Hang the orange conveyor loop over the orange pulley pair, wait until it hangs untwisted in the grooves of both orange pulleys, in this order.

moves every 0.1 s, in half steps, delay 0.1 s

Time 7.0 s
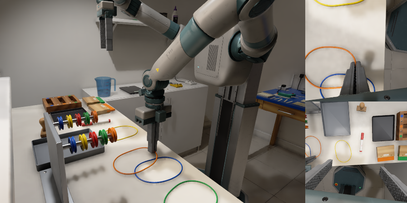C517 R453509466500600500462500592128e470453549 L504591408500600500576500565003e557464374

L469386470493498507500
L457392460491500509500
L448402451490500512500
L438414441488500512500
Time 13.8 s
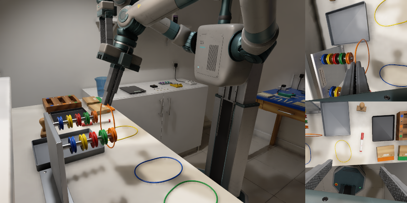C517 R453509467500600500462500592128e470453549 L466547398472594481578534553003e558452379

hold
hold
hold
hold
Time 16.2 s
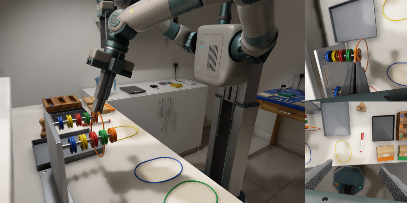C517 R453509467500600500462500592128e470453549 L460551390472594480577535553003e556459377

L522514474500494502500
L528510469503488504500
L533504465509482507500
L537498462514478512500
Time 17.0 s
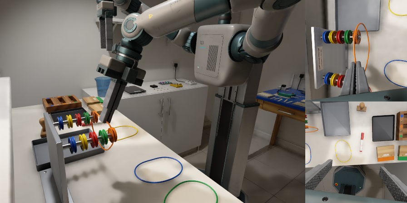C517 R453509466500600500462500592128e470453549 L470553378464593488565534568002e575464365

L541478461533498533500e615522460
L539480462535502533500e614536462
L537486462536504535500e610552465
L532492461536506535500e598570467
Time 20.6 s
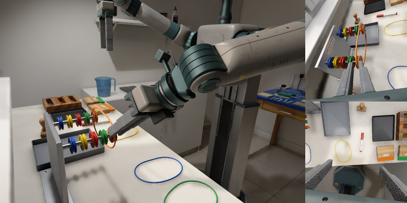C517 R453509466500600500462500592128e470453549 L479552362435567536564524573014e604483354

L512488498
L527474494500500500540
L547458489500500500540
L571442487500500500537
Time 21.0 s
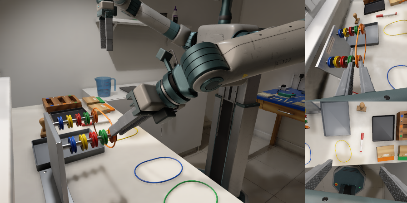C517 R453509466500600500462500592128e470453549 L480551362435567536564524573023e606483354

L594432490
L596434493
L583448497500500500500
L555464500
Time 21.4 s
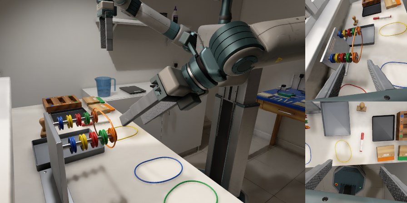C517 R453509466500600500462500592128e470453549 L493542359434566535564525573060e620484354

L529482502
hold
L505496503
hold
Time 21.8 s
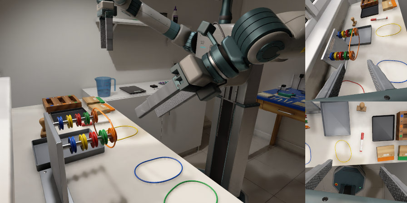C517 R453509467500600500462500592128e470454549 L500538359434566535564525573060e627486355

hold
hold
hold
hold
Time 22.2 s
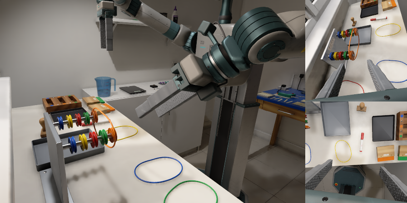C517 R453509466500600500462500592128e470454549 L500537359434567535564524573060e627486355

L501496506
hold
hold
hold
hold
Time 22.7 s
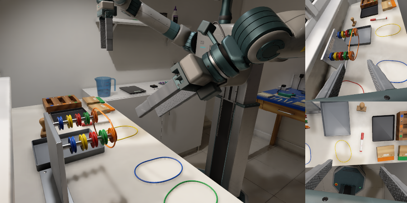C517 R453509466500600500462500592128e470454549 L500537359434567535564524573060e627486355

hold
hold
hold
hold
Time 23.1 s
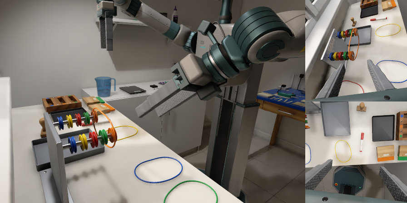C517 R453509466500600500462500592128e470454549 L500537359434567535564524573060e627486355

hold
hold
hold
hold
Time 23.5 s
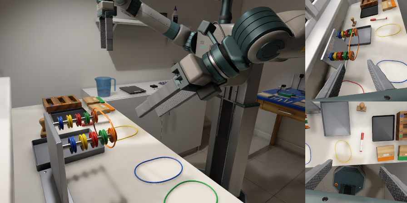C517 R453509466500600500462500592128e470454549 L500537359434567535564524573060e627486355

hold
hold
hold
hold
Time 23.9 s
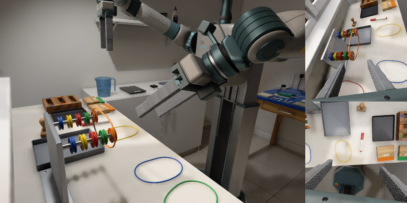C517 R453509466500600500462500592128e470454549 L500537359434567535564524573060e627486355

hold
hold
hold
hold
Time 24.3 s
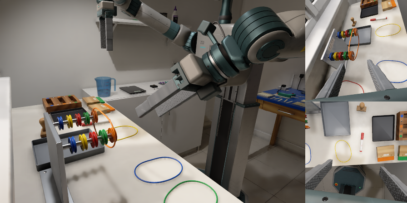C517 R453509466500600500462500592128e470454549 L500537359434567535564524573060e627486355

hold
hold
hold
hold
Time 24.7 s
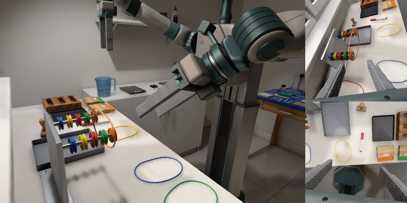C517 R453509466500600500462500592128e470454549 L500537359434567535564524573060e627486355

hold
hold
hold
hold
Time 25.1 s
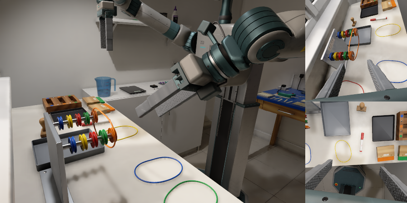C517 R453509466500600500462500592128e470454549 L500537359434567535564524573060e627486355

done
